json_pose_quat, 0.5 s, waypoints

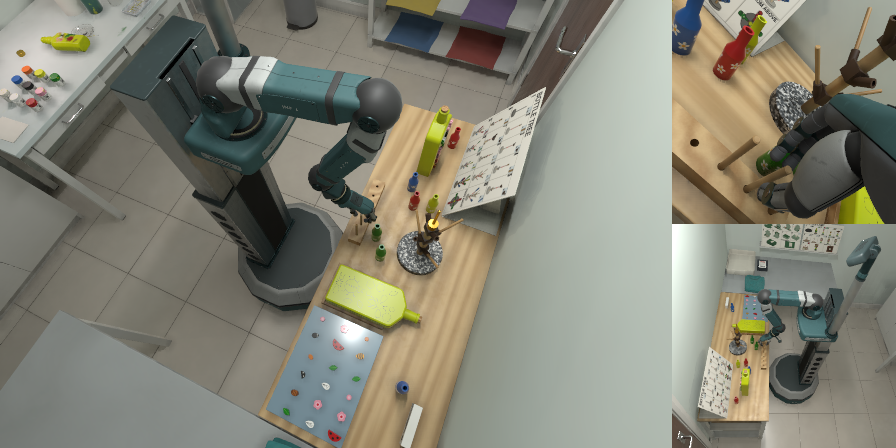R 368 41 99, 0 0 -100, 100 8 0, 24, tips 15 28 124, 22 67 126, 4 66 125. Base. Camera 550 -421 1163, -21 35 -91, 91 41 -6
{"arm": {"position": [0.368, 0.041, 0.099], "rotation": [0.001, -0.678, -0.735, 0.000], "gripper": 0.024, "thumb": [0.015, 0.028, 0.124], "index": [0.022, 0.067, 0.126], "middle": [0.004, 0.066, 0.125]}, "base": [0.000, 0.000, 0.000]}

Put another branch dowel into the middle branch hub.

{"arm": {"rotation": [0.002, -0.677, -0.736, -0.002], "gripper": 0.013, "thumb": [0.015, 0.033, 0.124], "index": [0.022, 0.060, 0.126], "middle": [0.004, 0.061, 0.125]}}
